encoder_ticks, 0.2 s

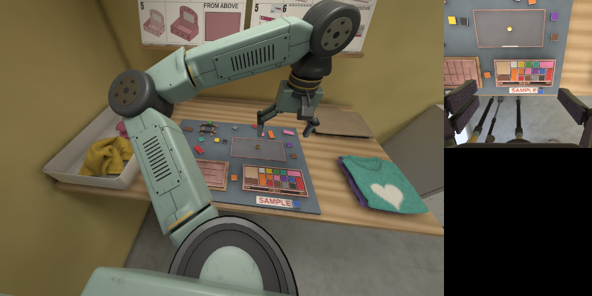R joints -44 109 61 116 59 106 98, 569 -124 1038, 1 0 -100, 0 -100 0, 120. Torso joints 618. Base. Camera 233 10 1344, 64 8 -76, 13 -99 0
1549,3286,2739,3372,2725,3249,3166,120,618,0,0,2048

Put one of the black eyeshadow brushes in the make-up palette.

1404,3274,2709,3431,2698,3250,3246,120,618,0,0,2048
